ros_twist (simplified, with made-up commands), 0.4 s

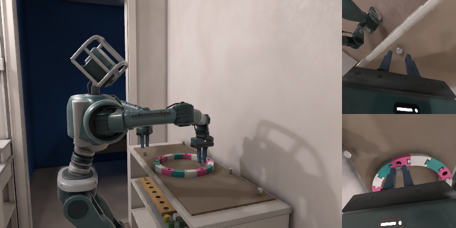R 528 -143 85, 0 0 -100, -99 -13 0, 19. L 343 272 77, 1 0 -100, 80 61 0, 36. Base. Camera -95 -1328 512, 35 92 -14, 93 -36 0

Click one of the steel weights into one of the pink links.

right_twist: {linear: {x: 0.001, y: 0.002, z: -0.011}, angular: {x: 0.00, y: 0.00, z: 0.00}}
right_gripper: {position: 0.010}
left_twist: {linear: {x: 0.000, y: 0.000, z: 0.000}, angular: {x: 0.00, y: 0.00, z: 0.00}}
left_gripper: {position: 0.036}
cmd_vel: {linear: {x: 0.000, y: 0.000}, angular: {z: 0.000}}
